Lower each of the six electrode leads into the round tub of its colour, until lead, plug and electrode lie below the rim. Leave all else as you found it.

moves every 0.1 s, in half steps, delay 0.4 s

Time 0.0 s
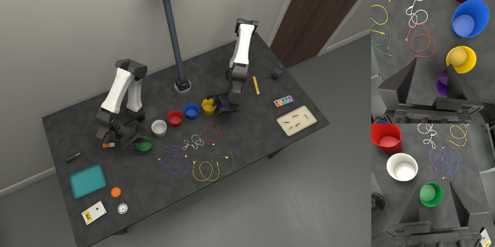C566 R446778355560576475522455413075 L532779390474591469479526594075

hold
L500502496499502497500
L500504487496508492494
L503506474492514486500
L504508461491522479496
L505508453488528474500
L503508450487530472496
L503508450485530471500
L504508448485530471497
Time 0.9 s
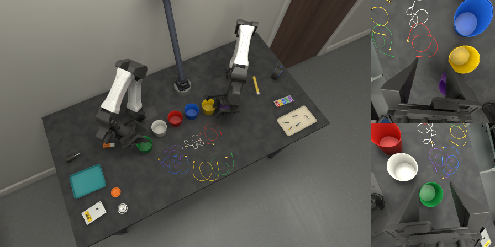C566 R446778355560576475522455413075 L532779388476592468484529594069

L504508448485530471500
L503508450485532471496
L503508452485532471500
L503510452485532471496
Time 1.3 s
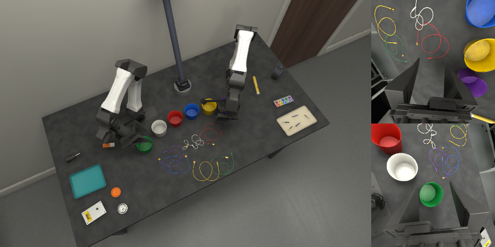C566 R446778355560576475522455413075 L532781379486592464508538592061

L502510454485530471500
L502510454485530471497
L503510452485532471500
L503512452485532471496
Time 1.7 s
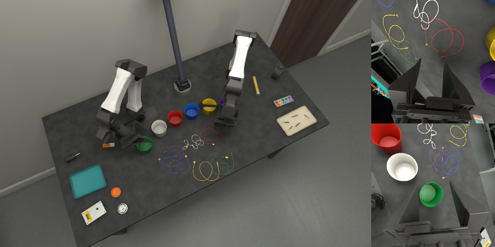C566 R446778355560576475522455413075 L533782370495590456533543584054

L502510454485530471500
L502510454485530471496
L503508452485530471500
L503510452485532471496
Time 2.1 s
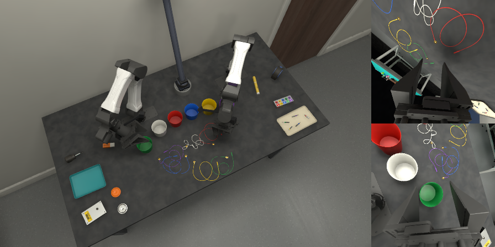C566 R446778355560576475522455413075 L533784361502585448557542571047

L503510452485530471500
L503510450486532469496
L502508448486532469500
L502508448485532471497
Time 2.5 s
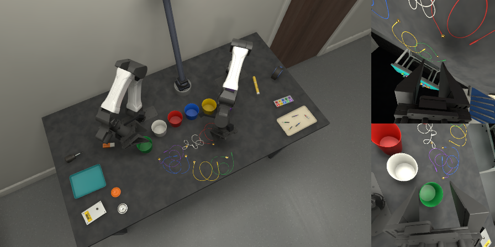C566 R446778355560576475522455413075 L534786353506579439577535554039

L502508449485530471500
L500508449485528471500
L501506456487524476500
L500504466491518484500
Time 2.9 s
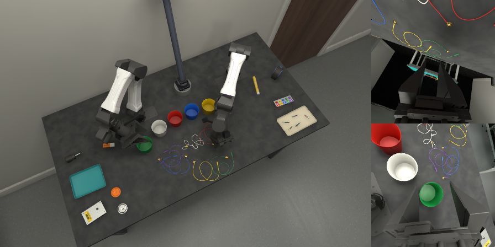C566 R446778355560576475522455413075 L534788343507572431591523533031

L499502478495512490500
L500502489498504495497
L499500497499502497497
L501500498
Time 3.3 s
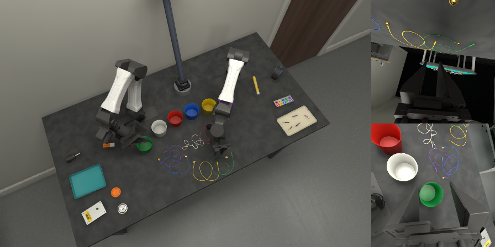C566 R446778355560576475522455413075 L534790334506564423599509515028

L501500498500500500500
hold
L500500500
hold
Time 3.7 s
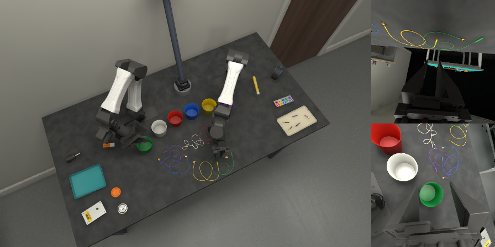C566 R446778355560576475522455413075 L534790332505562421599505509025

hold
L501504498
L500514494502500501500
L500528489504500501500
L501544481506498502500
L502552477506498500500
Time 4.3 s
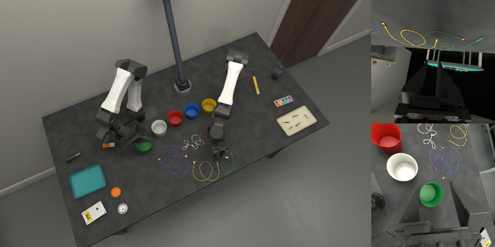C566 R446778355560576475522455413075 L534790332505562421599505510025

L501552479506498500500
L500548487
L501540492
L501530496
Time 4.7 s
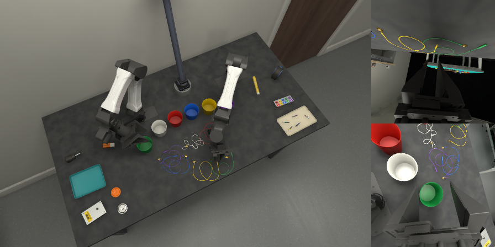C566 R446778355560576475522455413075 L534796329505564423599505510025

L501520498
L501518498499500502475
hold
hold
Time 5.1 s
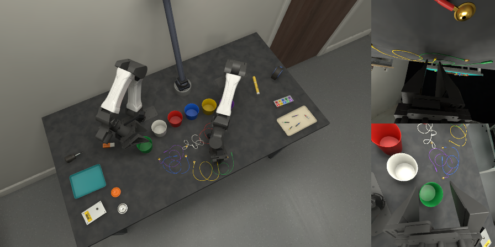C566 R446778355560576475522455413075 L535803327505566425599504511025

hold
hold
hold
hold
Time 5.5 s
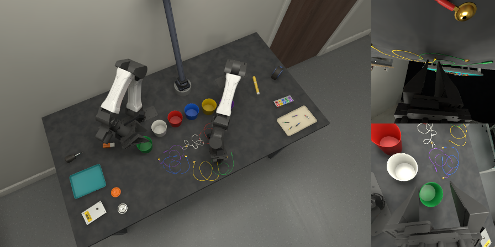C566 R446778355560576475522455413075 L535804327505566425599504511022

hold
hold
hold
hold
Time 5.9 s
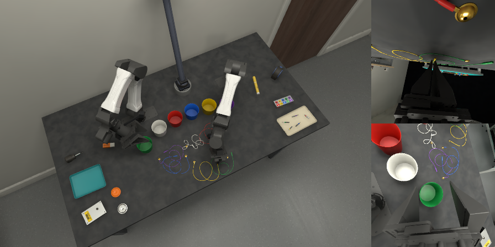C566 R446778355560576475522455413075 L535804327506565424599504511000

hold
hold
L500496506504500501500
L498478512506500500526
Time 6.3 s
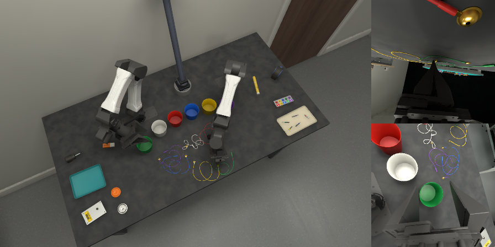C566 R446778355560576475522455413075 L535804326505565424599505511000

L498452518506500500500
L499430521506502502500
L498434518504502501500
L496452516
L498472510502500501500
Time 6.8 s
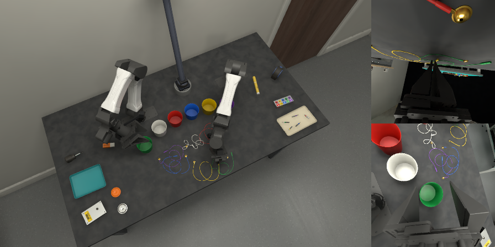C566 R446778355560576475522455413075 L535802328505566425599505511015

hold
hold
hold
L501510496502498501500
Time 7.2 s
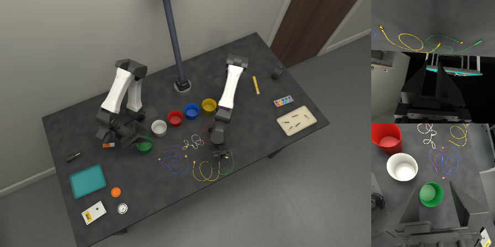C566 R446778355560576475522455413075 L534791331504568427599505510026

L506524489504498501500
L506542483506498500500
L508552479508498501500
L507552481
L506546489504498501500
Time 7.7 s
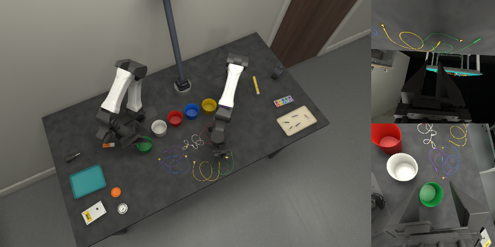C566 R446778355560576475522455413075 L535791331505568427599505511026

L504538495
L503530497
L503520499
L500510500
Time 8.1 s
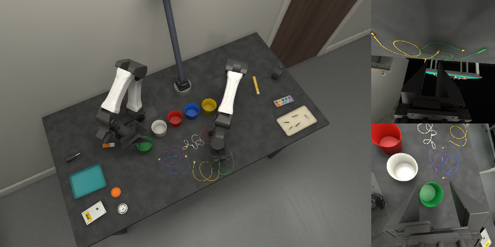C566 R446778355560576475522455413075 L536800328505571430599505512026

L500508500502500501474
hold
hold
hold
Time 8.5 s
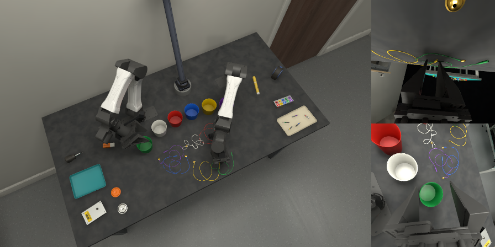C566 R446778355560576475522455413075 L537805327505572431599505513026

hold
hold
L500492504498504499500
L500474504496510499500
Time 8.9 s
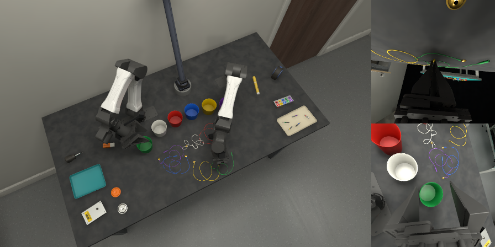C566 R446778355560576475522455413075 L537805327505572431599505513003

L496444505494520498500
L492418504492526499500
L485396505489530500500
L478386507489532500500
L471380504489534500500
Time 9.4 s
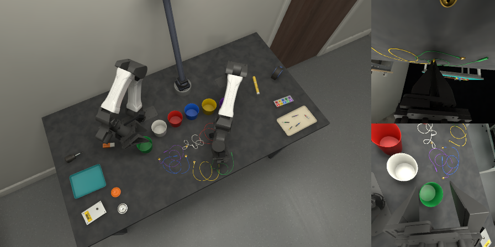C566 R446778355560576475522455413075 L537802327503571429600505509003

L469378503489532500500
L464378504487528500500
L462382505487522501500
L459382506486516503500
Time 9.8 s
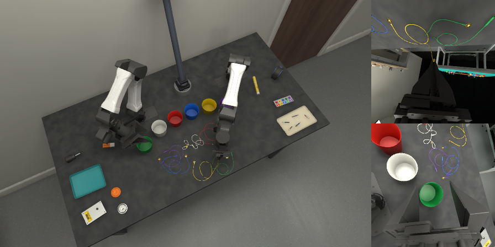C566 R446778355560576475522455413075 L533783328489566426599504489003

L459380506485508505500
L459378506481504506500
L461378507478502507500
L460380509473500509500
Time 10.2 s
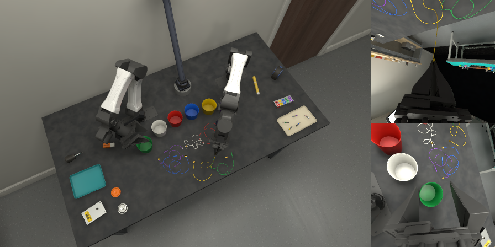C566 R446778355560576475522455413075 L527760328475559423596504472003

L460380511471500510500
L460382509466500511500
L461378507464500512500
L464378504461500513500
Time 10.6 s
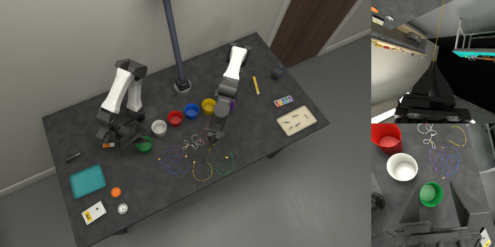C566 R446778355560576475522455413075 L519737329471548417595504469003

L468378505460500515500
L475378506460500515500
L481378506458498515500
L489378507458498515500
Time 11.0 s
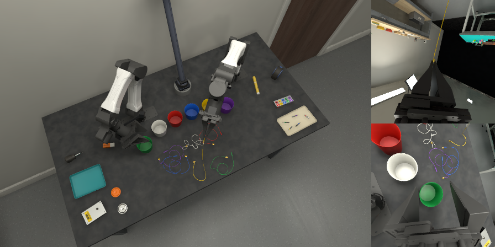C566 R446778355560576475522455413075 L512715331468527409595503468003

L495380507459500513500
L504380523464502512500
L512386543469504510500
L518396562476506508500
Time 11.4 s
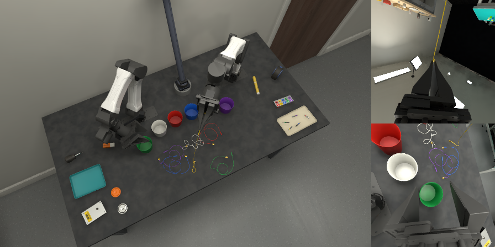C566 R446778355560576475522455413075 L507693332467499406594504467003

L522404579478508507500
L526416591485510505500
L530430598490510503500
L530448605496512500500
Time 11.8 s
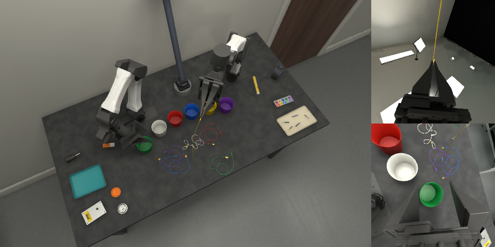C566 R446778355560576475522455413075 L508672337467476409594503465003

L533460612498512499500
L532472616503514499500
L532482616505512498500
L530492615508512496500
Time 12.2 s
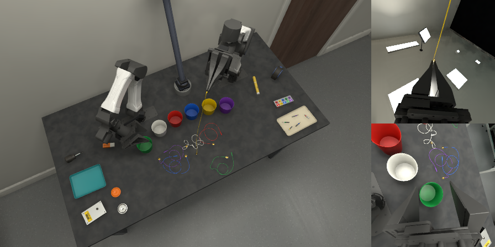C566 R446778355560576475522455413075 L514657354462467413591503459003

L531496612508512496500
L528498608508514496500
L524502603506514496500
L524504592503512497500
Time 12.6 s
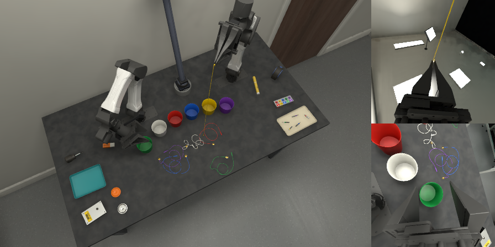C566 R446778355560576475522455413075 L520652375455469416588502452003

L522504585503510499500
L520504573502508501500
L515504559500506500500
L506504536500506500500
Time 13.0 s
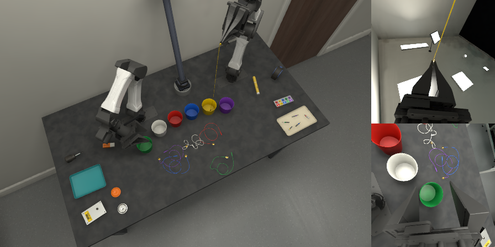C566 R446778355560576475522455413075 L525651395448474419584502445003

hold
hold
hold
hold
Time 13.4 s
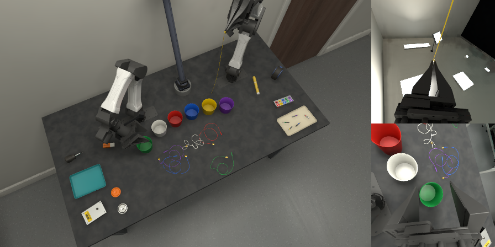C566 R446778355560576475522455413075 L529652407445474421582503443003

L497502501
hold
hold
hold
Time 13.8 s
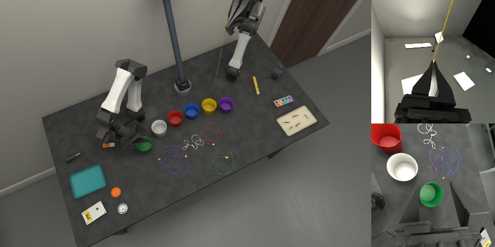C566 R446778355560576475522455413075 L529652409444474421581502442003

hold
hold
hold
L496508500
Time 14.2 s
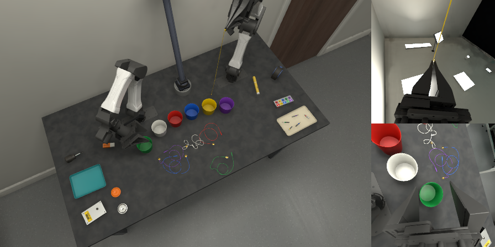C566 R446778355560576475522455413075 L529652409444474421581502442003

L496516500503502497500
L496530499506502496500
L496548499509500493500
L496564499514500492500
